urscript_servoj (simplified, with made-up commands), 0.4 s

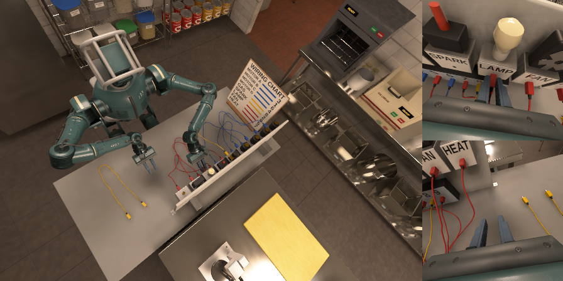R joints 122 30 -117 130 57 -73 108, 462 -91 137, 73 1 -68, 1 -100 0, 24. L joints 107 33 -101 95 61 -67 71, 623 130 179, 72 0 -69, 0 -100 0, 13. Torso joints 331. Base. Camera 768 -191 1267, -21 38 -90, 60 77 19
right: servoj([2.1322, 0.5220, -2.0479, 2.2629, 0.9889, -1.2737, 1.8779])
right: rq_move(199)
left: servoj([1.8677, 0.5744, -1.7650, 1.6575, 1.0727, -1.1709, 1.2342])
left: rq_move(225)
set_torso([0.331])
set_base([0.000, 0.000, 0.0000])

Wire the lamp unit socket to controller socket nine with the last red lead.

right: servoj([2.1297, 0.5220, -2.0494, 2.2580, 0.9883, -1.2700, 1.8745])
left: servoj([1.8611, 0.5760, -1.7655, 1.6548, 1.0459, -1.1593, 1.2424])
left: rq_move(255)
